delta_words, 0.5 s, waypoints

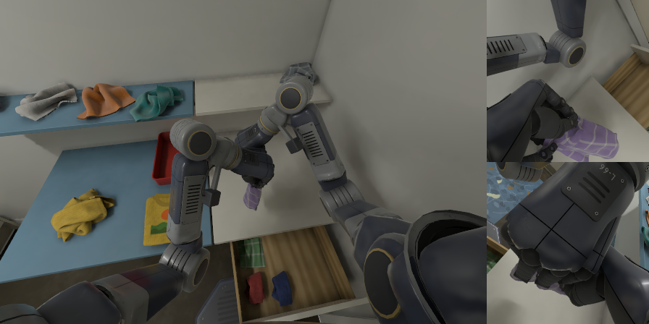R 28 441 337, 13 99 10, -98 15 -15, 0, tips 16 42 122, 23 53 125, 8 52 125, -12 47 122, -28 49 109. L 43 433 262, 9 98 17, -99 10 -3, 0, tips 14 -41 125, 22 -49 125, 4 -49 126, -13 -47 122, -27 -48 109. Base. Head -10 52. Camera 1519, 0 79 61, 100 0 0

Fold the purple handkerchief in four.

R right 4 tipaway 0t504533481i496478489m497488494l500500500 L right 4 tipaway 0t507457474i496524487m501513493r500500500l500499500 B500498500
